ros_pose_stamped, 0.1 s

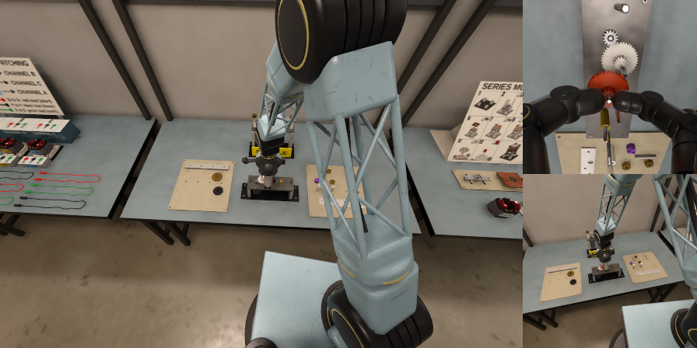R 534 277 998, 7 -1 -100, 99 12 6, 6, tips 0 -17 158, 30 98 175, 0 13 160, -30 94 176. Base. Camera 11 216 1791, 56 10 -82, 17 -99 0
pose: {position: {x: 0.5341, y: 0.2769, z: 0.9976}, orientation: {x: 0.662, y: 0.749, z: 0.019, w: 0.027}}
gripper: {position: 0.0061}
thumb: {thumb_x: 0.0000, thumb_y: -0.0169, thumb_z: 0.1580}
index: {index_x: 0.0303, index_y: 0.0980, index_z: 0.1753}
middle: {middle_x: 0.0000, middle_y: 0.0125, middle_z: 0.1602}
ring: {ring_x: -0.0303, ring_y: 0.0943, ring_z: 0.1763}
base: {forward: 0.0000, left: 0.0000, turn_left: 0.000}

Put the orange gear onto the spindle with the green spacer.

pose: {position: {x: 0.5339, y: 0.2769, z: 0.9862}, orientation: {x: 0.662, y: 0.749, z: 0.020, w: 0.027}}
gripper: {position: 0.0000}
thumb: {thumb_x: 0.0000, thumb_y: -0.0115, thumb_z: 0.1549}
index: {index_x: 0.0303, index_y: 0.0979, index_z: 0.1754}
middle: {middle_x: 0.0000, middle_y: 0.0046, middle_z: 0.1562}
